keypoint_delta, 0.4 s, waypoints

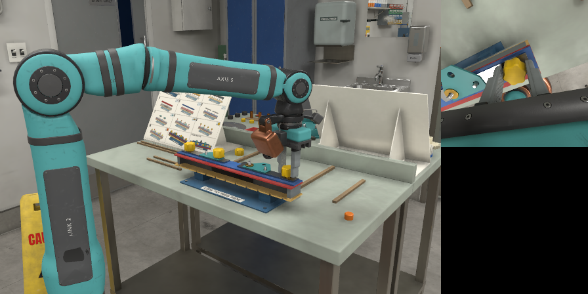R 170 370 968, 0 100 0, 58 0 -81, 35. Base. Camera 477, -1 30 96, 100 3 0

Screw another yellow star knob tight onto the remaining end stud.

R499497500492501513509501488 B500500500
